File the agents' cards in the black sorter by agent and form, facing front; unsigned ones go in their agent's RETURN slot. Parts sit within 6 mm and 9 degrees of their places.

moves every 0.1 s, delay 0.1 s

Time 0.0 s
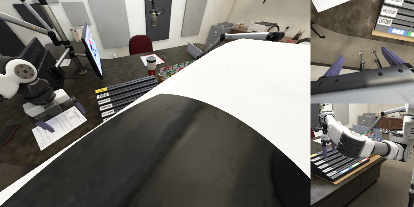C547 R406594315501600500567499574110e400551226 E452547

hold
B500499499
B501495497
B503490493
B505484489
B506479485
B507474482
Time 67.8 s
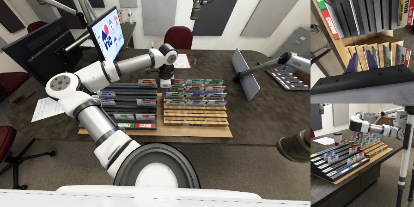C552 R512613357500600500504500600026e433559313 E502552

R539516499
R524519500
R510520500
R504516500
R500509500
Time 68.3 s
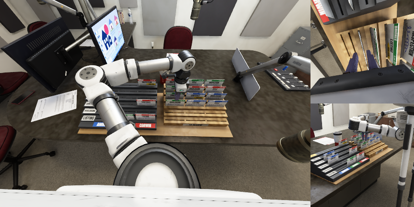C552 R529621356500600500504500600026e444562324 E502552

R500503500
hold
hold
R499508500
R499517500500499500500
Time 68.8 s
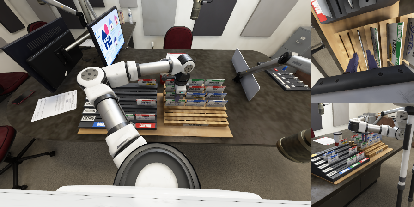C552 R529622356501600500504500600026e444562325 E502552

R499523501
R500521501
R500516500
R500510500500500499474
R499505500
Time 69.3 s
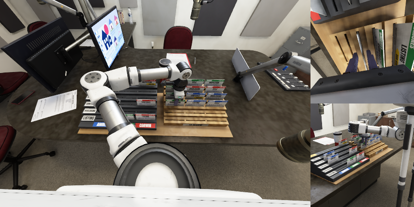C552 R529632356501600500503500600026e444567325 E502552

R500502500500500500500
hold
R500500500
hold
hold
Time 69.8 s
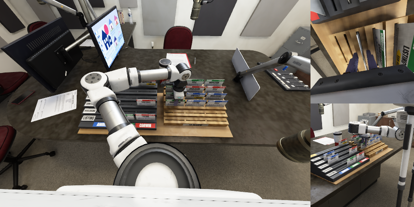C552 R529633356501600500503500600011e444567325 E502552

hold
hold
hold
R500490500
R500478500
R500463500
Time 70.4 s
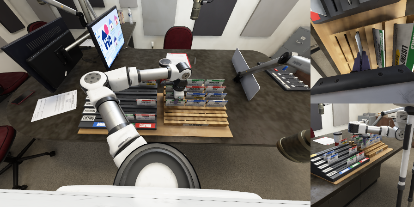C552 R529629356501600500503500600001e444565325 E502552

R497454499
R486452498
R472456496
R457467495
R448479494
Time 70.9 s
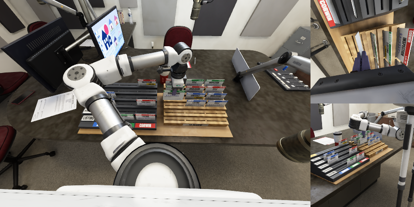C552 R519607355501600501503499600001e437556317 E502552

R442490493
R440497493e464510458
R440502493e467513457
R440505493e471514457
R440507493
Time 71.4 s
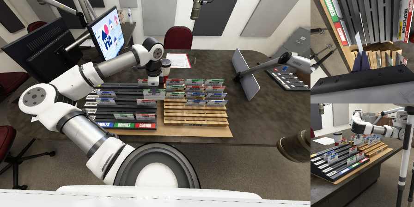C552 R493605352502600500503499600001e422559300 E502552

R440508493
R440511494
R442515494
R444521494
R450527494
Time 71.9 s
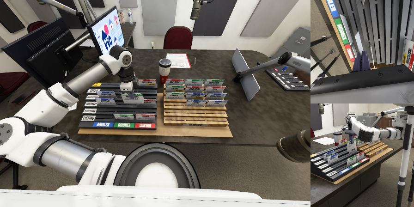C552 R460613348502600500503499600001e410568274 E502552

R463532496
R478533498
R491528499
R497520500
R500510500
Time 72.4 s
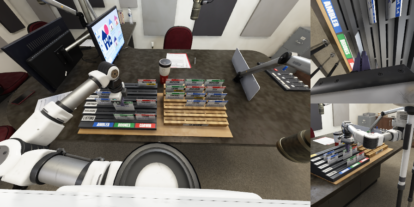C552 R449627347501600500503499600001e408576266 E502552

hold
hold
R500502501499500501500
R500505501
R500507501
R499507500
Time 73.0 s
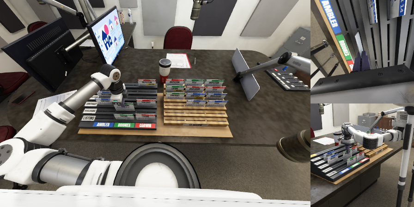C552 R449629347500600500503500600001e409577267 E502552

R499509500
R500512500
R500514500
R500514500
R500512500
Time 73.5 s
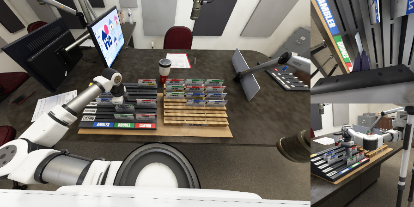C552 R449634347500600500503500600001e409579267 E502552

R500509500
R500505500
hold
hold
R500501500500501500525
R500502500
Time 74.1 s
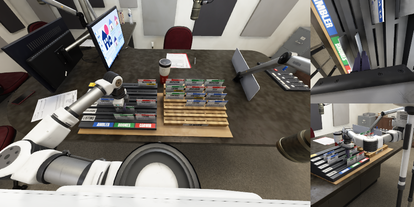C552 R449637347500600500503500600001e409581267 E502552

hold
hold
hold
hold
hold
hold
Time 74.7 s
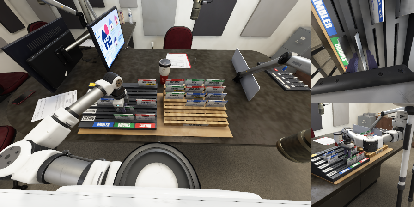C552 R449638347500600500504500600026e409581267 E502552

R500490500
R500479500
R501465500
R505459500
R516458501e502483511
R530464502e504485519
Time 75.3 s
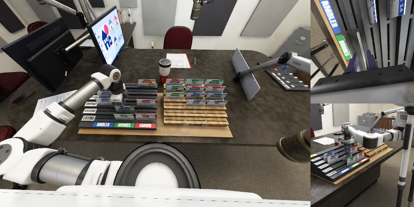C552 R450624347500600500504500600026e409573269 E502552

R543474503
R551484503
R556492504
R557497504
R557500504
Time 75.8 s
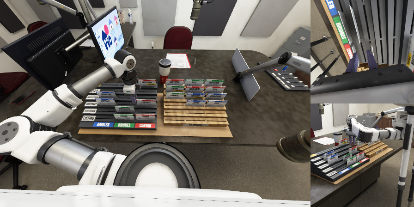C552 R474614349500600500504500600026e414566285 E502552

R557500504
R557500504
R557499504
R556499504
R556499505
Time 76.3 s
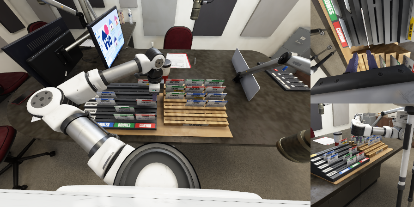C552 R502613351500600499504501600026e427562307 E502552

R557499505501500499500
R557499504e540497538
R557499504e542498536
R557499504e545498534
R557499504
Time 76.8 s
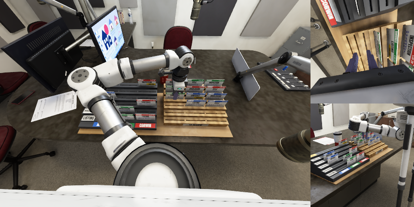C552 R531613353501600500504500600026e447560326 E502552

R556501504
R556504504
R553508504
R540515502
R524519502
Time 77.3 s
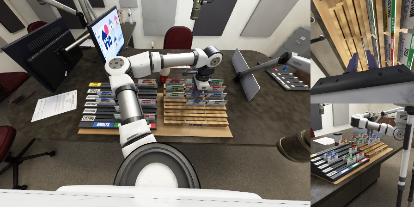C552 R558615355500600500504500600026e471560338 E502552

R509519501
R503515501
R500509500
R500504500
hold
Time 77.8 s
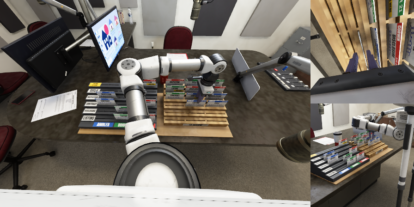C552 R562623355500600500504500600026e473563339 E502552

hold
hold
R499508500
R499517501501499500500
R499522501
R500521501
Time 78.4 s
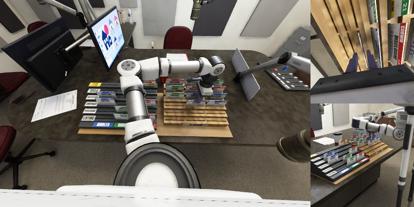C552 R562626355501600500503500600026e473564339 E502552

R500516500
R500510500500500499474
R500504500
R500502500
R500501500
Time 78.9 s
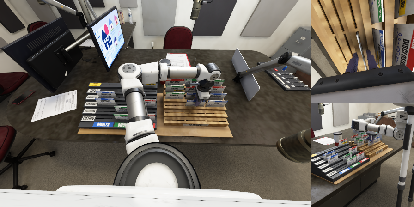C552 R562633356501600501503499600026e472567339 E502552

hold
hold
hold
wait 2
R500490500
R500478500
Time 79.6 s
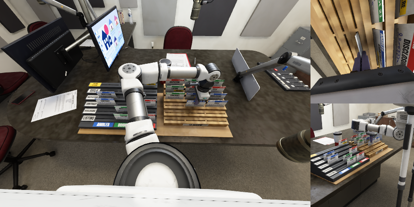C552 R562633355501600500503500600001e472567339 E502552

R500464500
R497457499
R485459498
R471467496
R456480494e461493483
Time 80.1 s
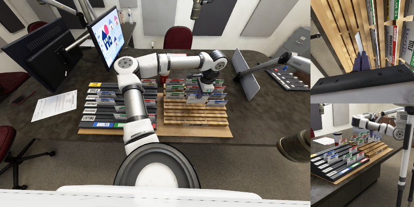C552 R560617355501600501503499600001e470559337 E502552

R447490493499500501500e453501479
R441496493
R441497493
R441498492
R442498492
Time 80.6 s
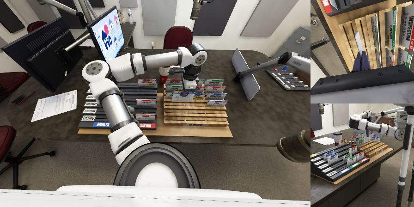C552 R531610352501600500503500600001e442559322 E502552

R442497492
R442497493
R441497493
R441497493
R442497492
